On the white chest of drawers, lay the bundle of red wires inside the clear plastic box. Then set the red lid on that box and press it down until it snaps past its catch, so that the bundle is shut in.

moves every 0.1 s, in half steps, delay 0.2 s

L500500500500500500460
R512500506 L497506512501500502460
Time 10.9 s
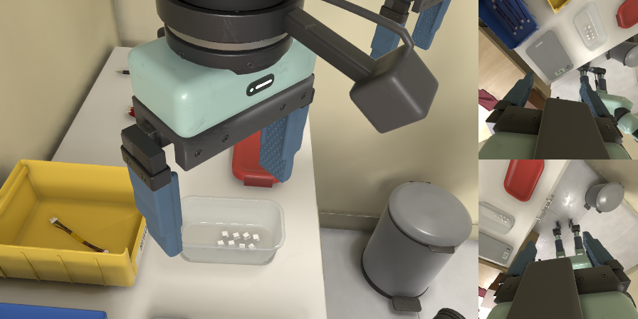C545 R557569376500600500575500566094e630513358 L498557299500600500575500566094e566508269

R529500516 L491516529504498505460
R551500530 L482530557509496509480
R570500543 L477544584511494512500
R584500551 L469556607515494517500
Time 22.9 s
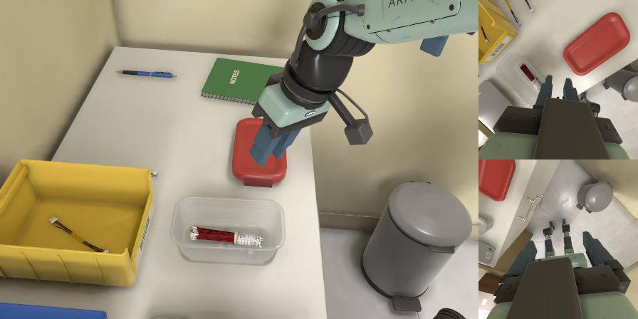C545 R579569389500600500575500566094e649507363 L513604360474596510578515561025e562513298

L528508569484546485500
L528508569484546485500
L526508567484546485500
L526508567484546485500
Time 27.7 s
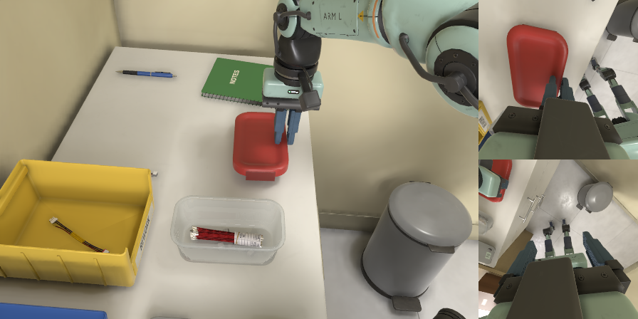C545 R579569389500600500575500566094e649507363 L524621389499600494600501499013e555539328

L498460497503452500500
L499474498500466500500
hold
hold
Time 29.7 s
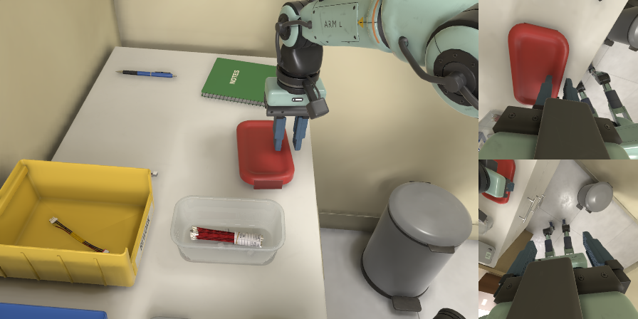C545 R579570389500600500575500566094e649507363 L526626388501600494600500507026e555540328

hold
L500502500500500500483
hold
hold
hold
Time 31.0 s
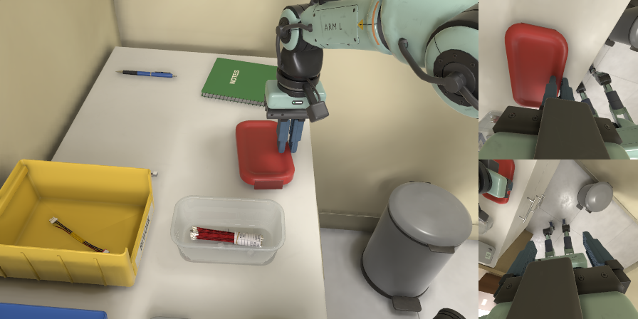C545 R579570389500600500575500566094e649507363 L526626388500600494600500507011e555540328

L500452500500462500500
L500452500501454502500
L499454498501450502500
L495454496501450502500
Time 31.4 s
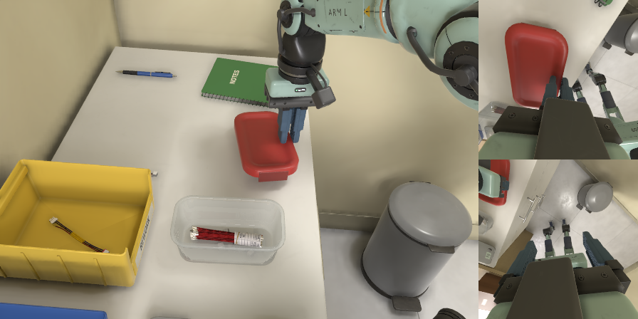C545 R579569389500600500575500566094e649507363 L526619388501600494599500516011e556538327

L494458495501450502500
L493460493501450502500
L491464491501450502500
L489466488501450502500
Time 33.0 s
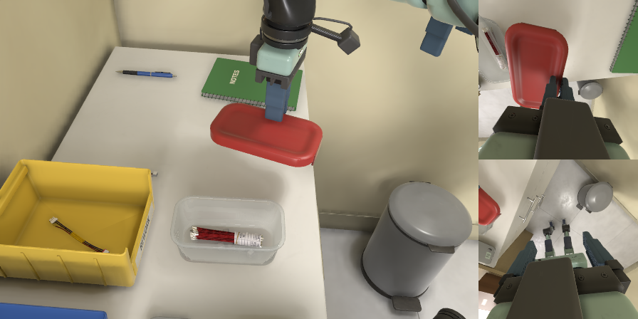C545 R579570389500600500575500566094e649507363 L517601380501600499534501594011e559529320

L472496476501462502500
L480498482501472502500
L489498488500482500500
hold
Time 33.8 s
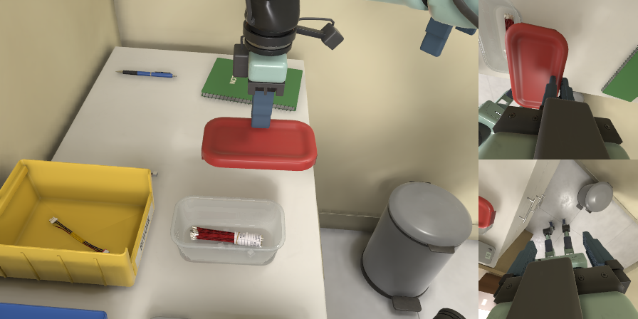C545 R579570389500600500575500566094e649507363 L511600374500600500503500600011e558527318

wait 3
L494502482497500502500
L486504461496500505500
L474506427491500509500
L465508404488500511500
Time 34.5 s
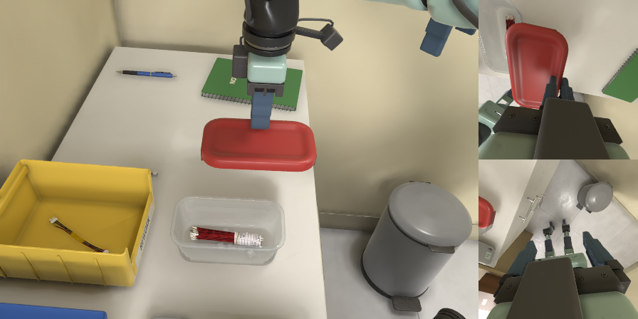C545 R579570389500600500575500566094e649507363 L511600373500600499503501600011e558527317

L460514391484500512500
L463522394484500512500
L469534416485500511500
L480542445487500509500
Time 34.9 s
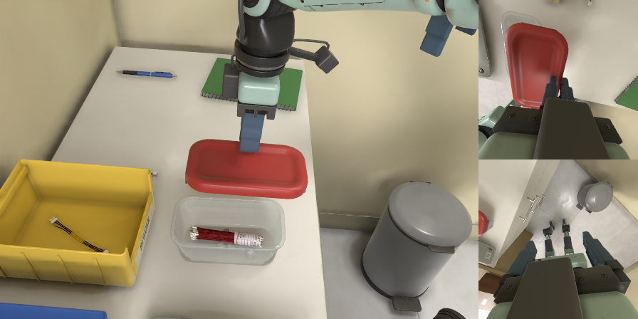C545 R579569389500600500575500566094e649507363 L506601362495600495503506600011e558523312

L491544470
L496542488
L499538496
L499532498
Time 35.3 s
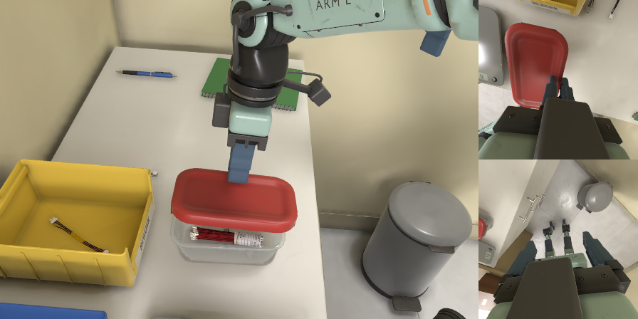C545 R579570389500600500575500566094e649507363 L502607351490599487502513599011e558521309

L497522500
L493514500
L491506501
L488502501
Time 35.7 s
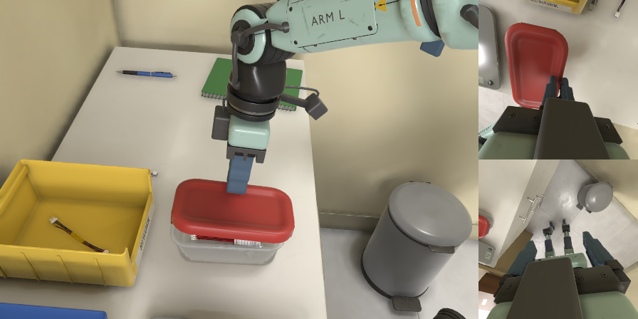C545 R579570389500600500575500566094e649507363 L502612351490599487502514599011e557523311

L490504500499500496500
L493506500500500490500
L494510499499500486500
L497510500501502484500
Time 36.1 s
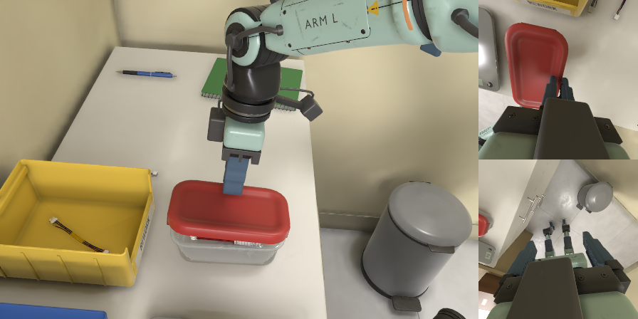C545 R579569389500600500575500566094e649507363 L501613351490599487502514599011e556524311

L496510495501500487500
L499506491
L498502487
L499500486
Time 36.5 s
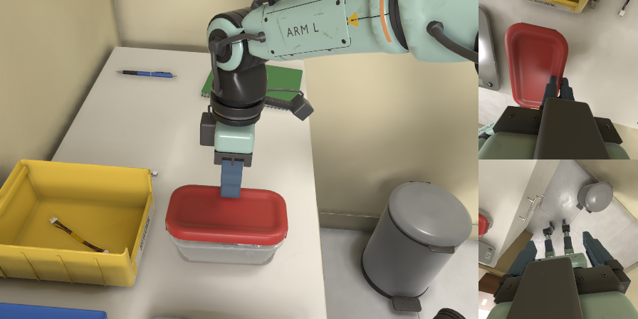C545 R579570389500600500575500566094e649507363 L500614351498599487503513599011e553527312

L498500487507500500500
L500500490514500499500
L500502493522500499500
L501502494524500500500
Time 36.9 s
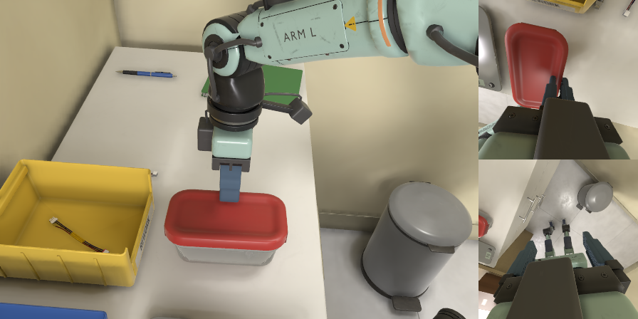C545 R579570389500600500575500566094e649507363 L500614349499599488503512599011e552527311

hold
hold
hold
hold
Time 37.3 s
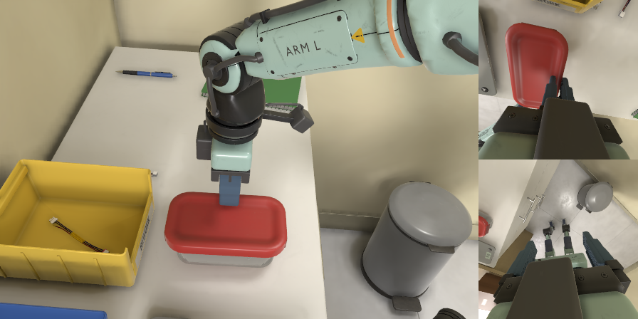C545 R579570389500600500575500566094e649507363 L500615348499600499503501600011e552523305

hold
L500500500501500502511
hold
hold
hold
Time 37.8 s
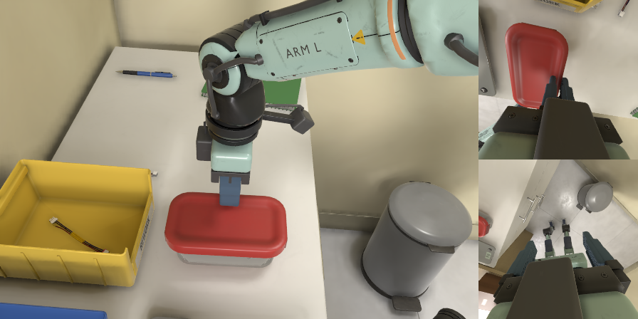C545 R579570389500600500575500566094e649507363 L500615348499600500503500600016e552523304

L499498498
L499488488
L498480477
L496480454499500498500
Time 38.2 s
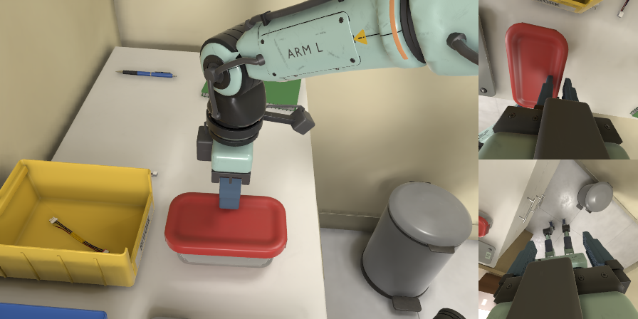C545 R579570389500600500575500566094e649507363 L500614348499600500503500600022e552523304

L495490439
L495504442
L497518455
L498524474
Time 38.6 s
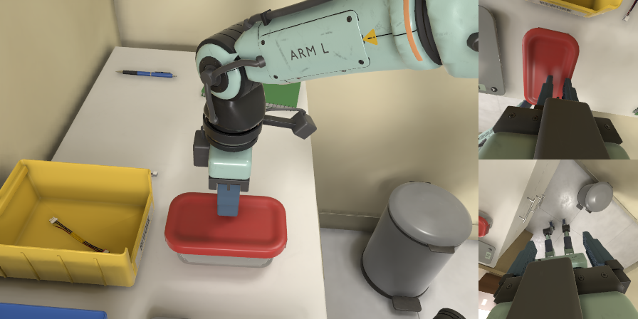C545 R579570389500600500575500566094e649507363 L499612343499600500503500600022e553521300

L499526488
L500524497
L500522500
L500526500
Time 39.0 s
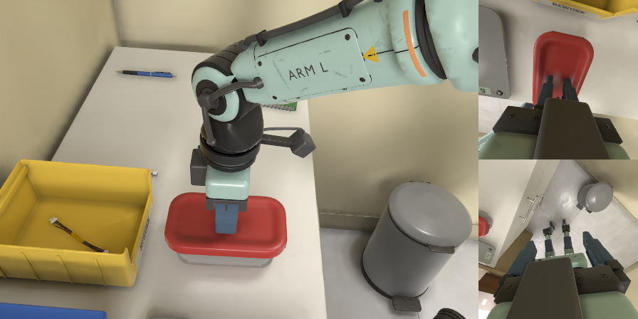C545 R579569389500600500575500566094e649507363 L499615337499600500503500600022e552520298

L500528500
hold
hold
hold
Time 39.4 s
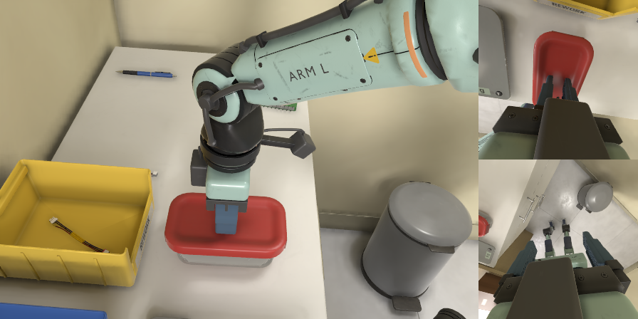C545 R580569389500600500575500566094e649507363 L499615337499600500503500600022e552520298

L500506497
L500484497
L500452497
L503420498500500500538
L513392493
L525384487
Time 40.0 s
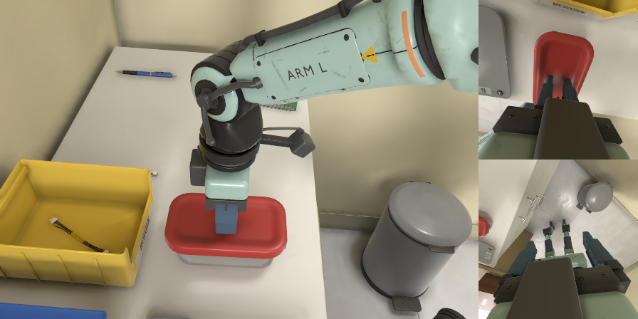C545 R579570389500600500575500566094e649508363 L499614337500600500503500600022e553520298

L536382479
L543388474
L541406475
L534428478
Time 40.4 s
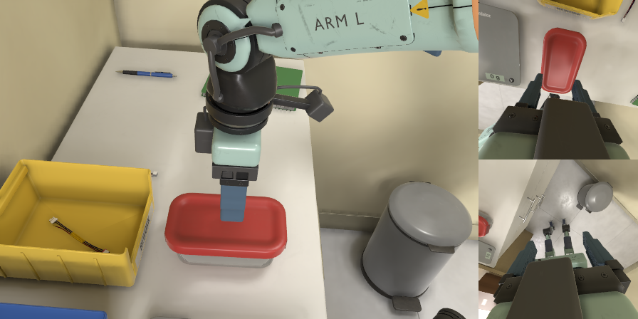C545 R579569389500600500575500566094e649507363 L502597335499600500503500600060e558514291

L521456488
hold
hold
hold
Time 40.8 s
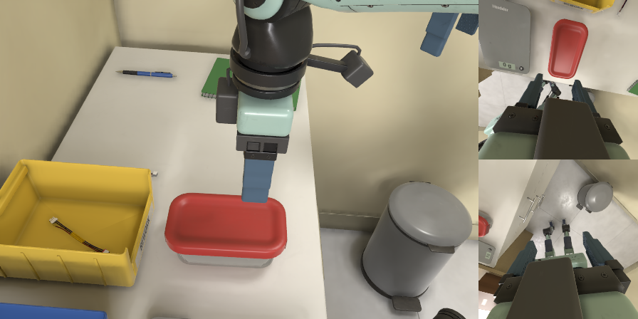C545 R579569389500600500575500566094e649507363 L507585332499600500503500600060e562510283

hold
hold
L500500500
hold
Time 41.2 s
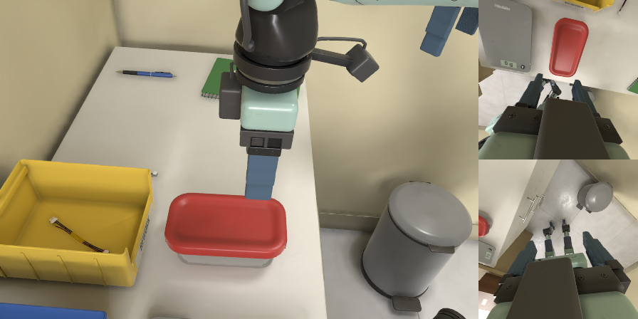C545 R579569389500600500575500566094e649507363 L508584332499600500503500600060e562510283

hold
hold
hold
hold
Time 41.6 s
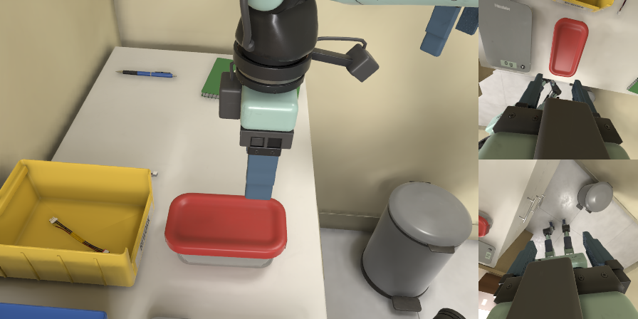C545 R579569389500600500575500566094e649507363 L508584332499600500503500600060e562510283

hold
hold
hold
hold
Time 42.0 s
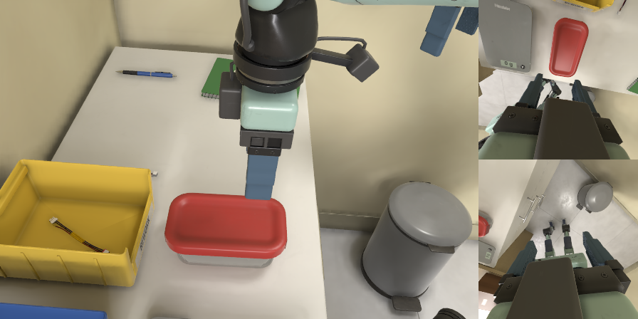C545 R579569389500600500575500566094e649507363 L508584332499600500503500600060e562510283

done
